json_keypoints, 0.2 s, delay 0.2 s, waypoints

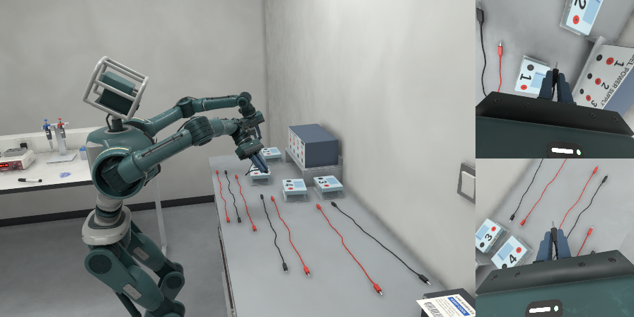R 571 -89 199, 45 -54 -71, -76 -65 1, 11. L 626 330 200, 29 13 -95, 95 7 30, 11. Base. Camera 314 -1483 765, 11 93 -34, 99 -14 -6
{"right": {"points": [516.4, -24.4, 284.6, 582.2, -79.0, 199.0, 558.8, -99.0, 199.3]}, "left": {"points": [591.2, 314.6, 313.6, 641.1, 330.9, 204.6, 611.8, 328.9, 195.3]}, "base": [0.0, 0.0, 0.000]}

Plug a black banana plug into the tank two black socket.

{"right": {"points": [535.1, -28.6, 280.4, 603.4, -79.4, 195.3, 589.4, -94.3, 195.4]}, "left": {"points": [622.8, 312.4, 307.7, 669.8, 320.8, 197.2, 650.8, 317.4, 190.7]}}
